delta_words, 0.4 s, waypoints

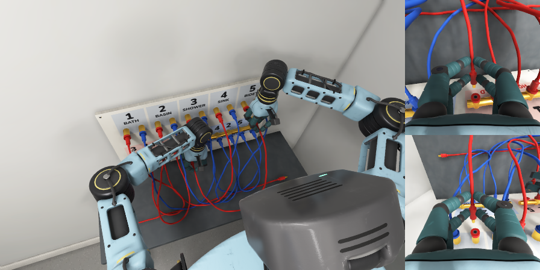R 201 653 508, 0 100 0, -97 0 -25, 2, tips 19 -10 132, 19 9 132, -19 13 130, -19 -11 131. L -30 819 436, -10 99 -3, -97 -11 -22, 2, tips 19 8 131, 19 -10 132, -19 -10 130, -19 14 130. Base. Camera 970, 1 82 58, 100 -1 0

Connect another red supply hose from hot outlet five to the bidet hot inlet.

R left 6 down 6 away 24 tipaway 1 ccw 1 close 2t500526485i500465476m500467480r500533478 L left 8 down 4 away 20 tipaway 1 close 2t500476485i500536476m500531480r500469481 B500500500
